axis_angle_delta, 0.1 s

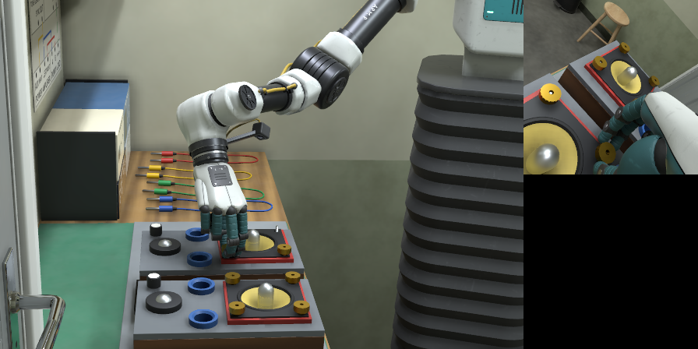R 562 -422 132, 0 0 -100, 81 58 0, 18, tips 15 29 125, 24 62 126, 6 63 125, -10 40 66, -21 39 60. Base. Camera 1743 -95 697, -92 -21 -34, -24 97 4

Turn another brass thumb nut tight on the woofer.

position: 0.0 0.0 0.0; rotation: 0.07 0.03 1.00 2.1; gripper: 0.2; thumb: 0.1 1.1 -0.3; index: -0.1 -0.4 -0.2; middle: 0.0 -0.4 -0.2; ring: 0.0 0.0 -0.2; little: 0.0 0.0 -0.2
